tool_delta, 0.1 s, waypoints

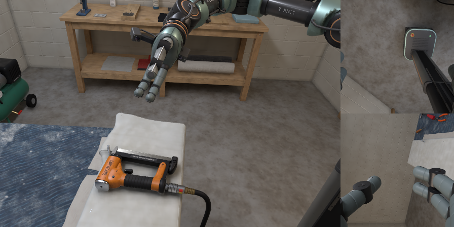R -28 224 390, -27 21 -94, -25 93 28, 40, tips 0 -29 145, 12 28 146, -12 28 146. L 688 223 77, 0 100 0, -69 0 72, 126, tips 0 75 145, 12 -74 147, -12 -74 147. Camera 720, 3 59 80, 100 -5 0

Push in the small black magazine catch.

R518501508526519558501t500500500i500500500m500500500 L500500500500500500500
